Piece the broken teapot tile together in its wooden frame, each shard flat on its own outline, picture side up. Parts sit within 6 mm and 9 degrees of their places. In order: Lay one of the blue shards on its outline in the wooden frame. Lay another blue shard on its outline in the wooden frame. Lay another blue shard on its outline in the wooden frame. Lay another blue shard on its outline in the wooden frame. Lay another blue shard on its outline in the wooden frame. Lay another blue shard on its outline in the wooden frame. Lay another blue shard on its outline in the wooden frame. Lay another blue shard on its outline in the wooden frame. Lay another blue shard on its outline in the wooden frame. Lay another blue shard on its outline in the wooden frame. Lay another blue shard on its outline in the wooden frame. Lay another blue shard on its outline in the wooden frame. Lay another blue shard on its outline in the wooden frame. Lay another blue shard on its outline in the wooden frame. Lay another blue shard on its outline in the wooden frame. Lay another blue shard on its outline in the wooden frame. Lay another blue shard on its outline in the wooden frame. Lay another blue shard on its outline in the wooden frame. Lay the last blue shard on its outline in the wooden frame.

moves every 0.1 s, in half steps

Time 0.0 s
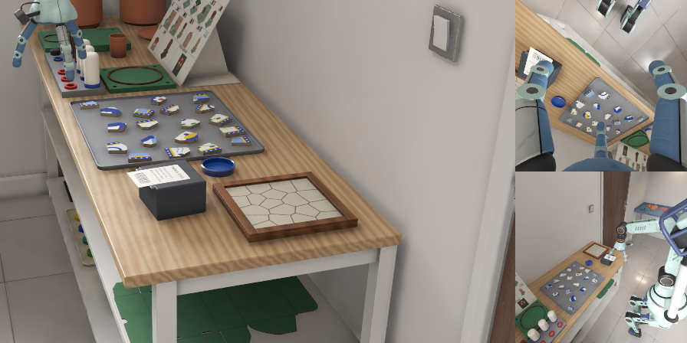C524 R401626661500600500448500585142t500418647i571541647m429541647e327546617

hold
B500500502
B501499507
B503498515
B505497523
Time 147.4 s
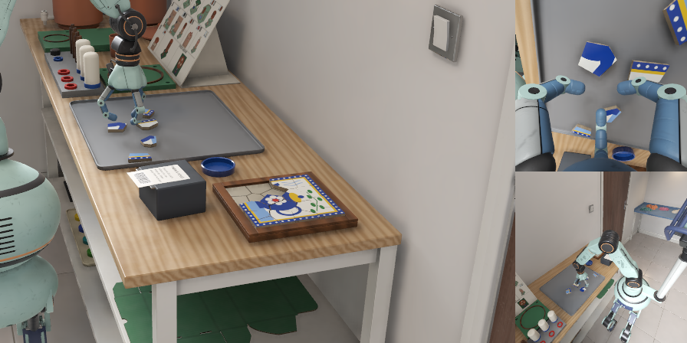C524 R423687737497600495600503509050t500467633i528517634m472516634e376559708

R451526550496530501500
R467524534498520502500
R483518520500512502500
R493518507
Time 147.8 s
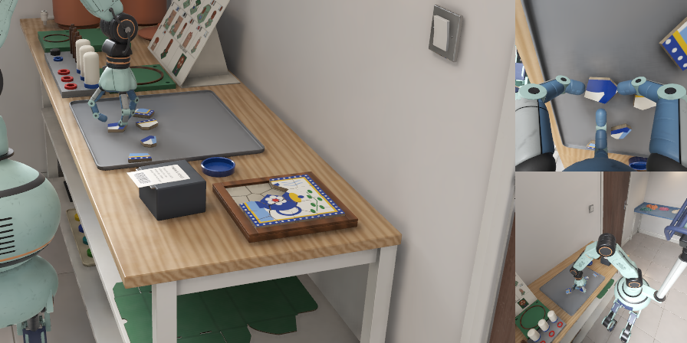C524 R417691743496600493600504496050t500467633i528517634m472516634e374562714

R500520502
R500516500
R500510500
hold
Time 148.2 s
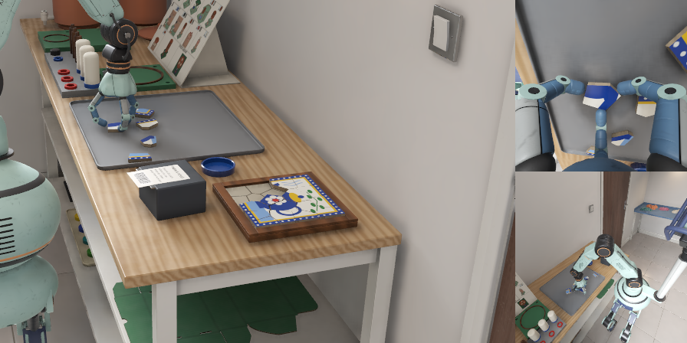C524 R417695743496600493600504495050t500467633i528517634m472516634e376564715

Rm499500500
hold
hold
Rt500505499i496497499
hold
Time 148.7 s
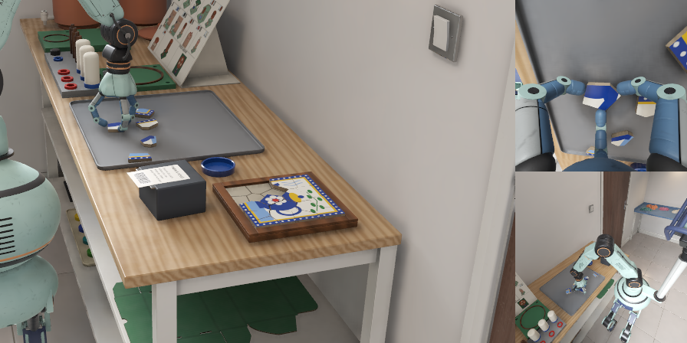C524 R417695743496600493600504495049t500468633i528517634m471516634e376564715

hold
Rt500497501i499499499m501500500
Rt500499500i496498497m505498498
Rt500501500i495497497m506497498
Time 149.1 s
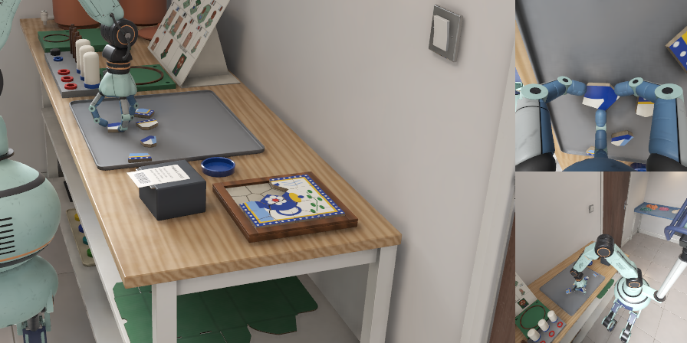C524 R417695743496600493600504495045t500469633i525514632m472516633e376564715

R500498500
R500494500t500502499i495498498
R500490500t500503499m505498498
R500484500
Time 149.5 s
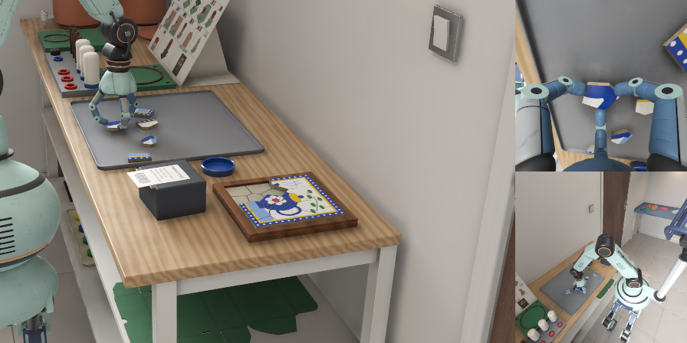C524 R417693743496600493600504495045t500469633i525514632m472515633e375563715

R503480496500496500500i495497498
R510480489500492500500
R525478477502484500500
R542476461502472500500
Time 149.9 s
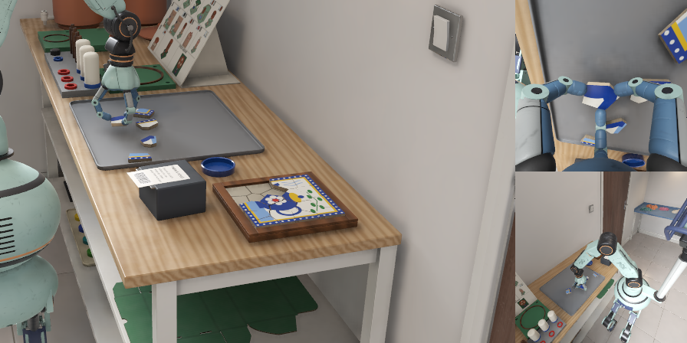C524 R420689741496600494600504502045t500469633i525514632m472515633e375561712

R560478445502458500500
R576486431502446500500
R583494422504440501500
R588498419504438501500
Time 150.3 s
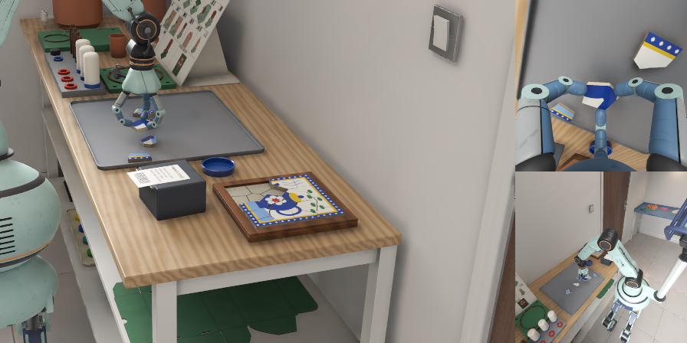C524 R435686726497600495592504539045t500469633i525514632m472515633e381560706

R587500421502438498500
R587502421502436498500
R587502421500438498500
R588500419501438496500
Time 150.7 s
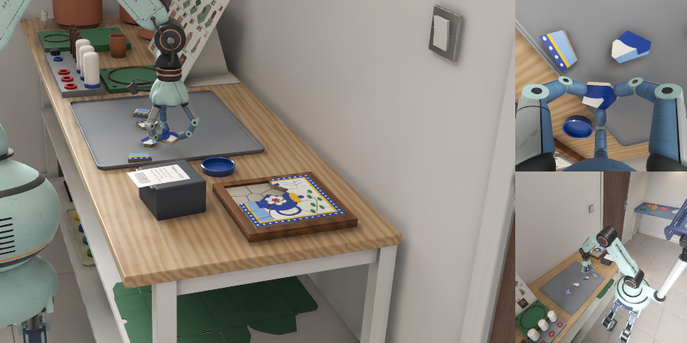C524 R457686707500600497559502581045t500469633i525514632m472515633e393562699

R587500421501438496500
R585500421500438498500
R588500419500436498500
R587500421501438496500
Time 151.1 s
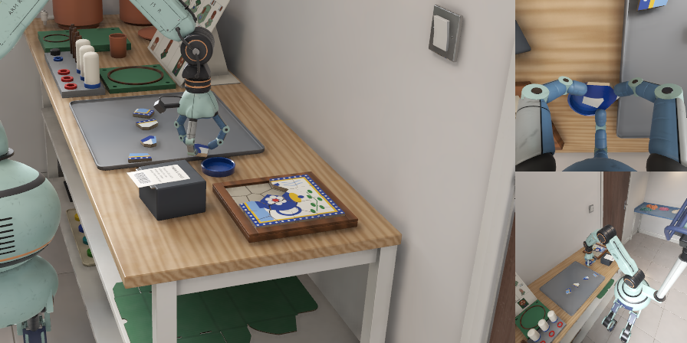C524 R473686691501600499522501598045t500469633i525514632m472515633e405567690

R587500421499438496500
R587500421499438496500
R587500421499436496500
R585502421499438496500
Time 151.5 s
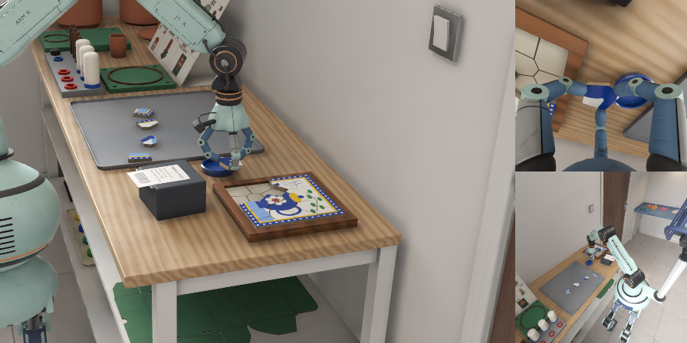C524 R495686671504600500469501595045t500469633i525514632m472515633e417575680

R587502421499438494500
R585504421499438494500
R576506431499446496500
R562508444499456496500
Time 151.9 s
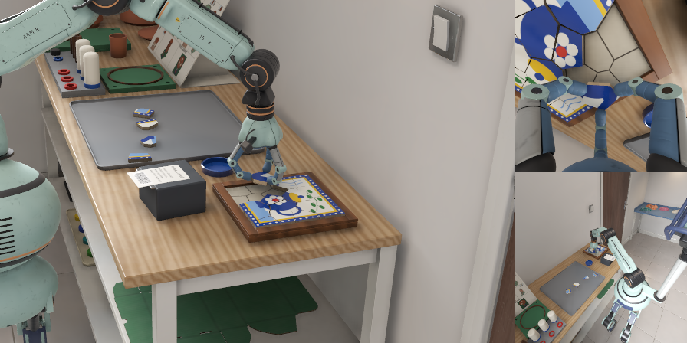C524 R512687655506600502432502573045t500469633i525514632m472515633e429588668

R543508461499468496500
R527508475499480496500t500503498i494498498m506499497
R514506488500490498500
hold
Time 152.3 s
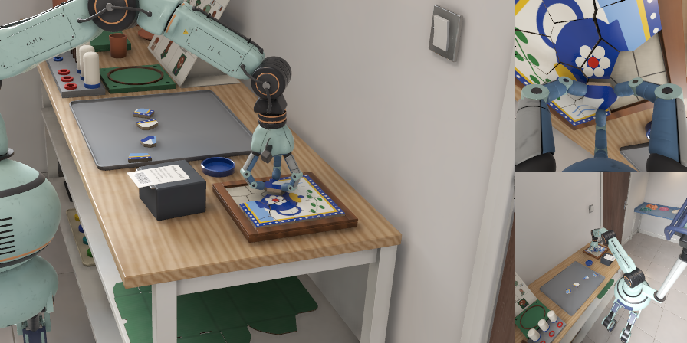C524 R518689650507600503423503563045t500470633i525514632m472516633e433595663

R502500500
hold
R500500500
hold
R500504498
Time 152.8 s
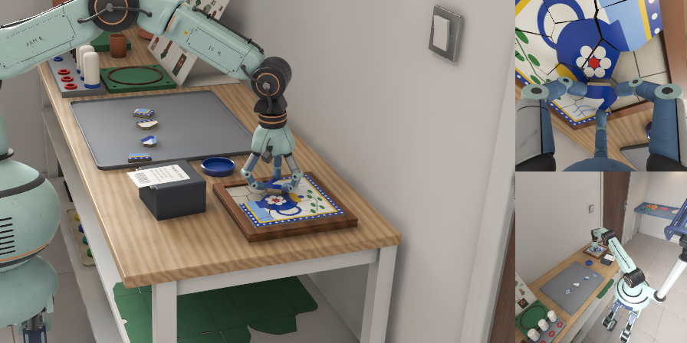C524 R518689650507600503423504563045t500470633i525514632m472516633e433595663

R500508498500498500500
R500510500
R500510500
R500508500
